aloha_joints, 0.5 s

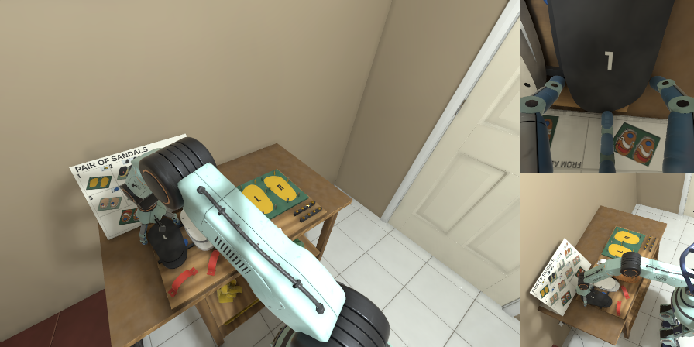R joints 0 50 75 -5 34 -46, 650 -17 41, 23 -5 -97, 64 76 11, 96, tips 0 -75 147, 65 37 147, -17 9 147. Torso joints 278. Base. Camera 24 143 737, 46 -61 -65, -80 -60 0
[0.008, 0.872, 1.309, -0.082, 0.594, -0.800, 0.68, 0.000, -0.075, 0.147, 0.065, 0.037, 0.147, -0.017, 0.009, 0.147, 0.278, 0.000, 0.000, 0.000]

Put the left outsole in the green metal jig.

[0.008, 0.873, 1.308, -0.082, 0.597, -0.794, 0.59, 0.000, -0.067, 0.148, 0.053, 0.031, 0.148, -0.016, 0.009, 0.147, 0.278, 0.000, 0.000, 0.000]
